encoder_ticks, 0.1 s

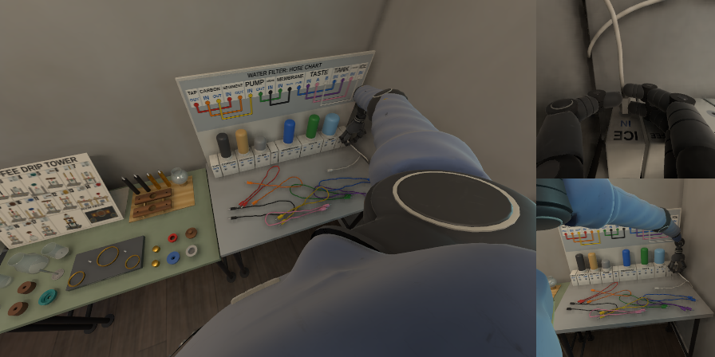R joints 66 59 -108 20 -62 30 -11, 604 -1044 59, 1 0 -100, 32 95 1, 4, tips 0 -16 159, 15 6 161, -15 15 162. Torso joints 874. Base. Head -34 52. Camera 115 -52 903, 51 -35 -79, -57 -82 0
2804,2720,822,2272,1347,2394,1925,4,0,-16,159,15,6,161,-15,15,162,874,0,0,2048,1656,2636

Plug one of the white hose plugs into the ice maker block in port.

2798,2675,752,2198,1366,2473,1942,0,0,-2,150,15,-7,153,-15,0,154,875,0,0,2048,1656,2636
